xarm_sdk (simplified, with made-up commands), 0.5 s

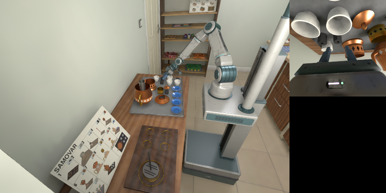R 532 -288 87, 64 5 -76, -8 100 0, 48. Camera 304 965 827, 27 -75 -61, -96 -28 -8
arm.set_servo_cartesian([531.7, -287.7, 87.2, -179.9, 40.1, -175.3])
arm.set_gripper_position(367)

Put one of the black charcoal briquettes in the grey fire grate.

arm.set_servo_cartesian([550.1, -285.4, 39.6, -180.0, 40.1, -174.2])
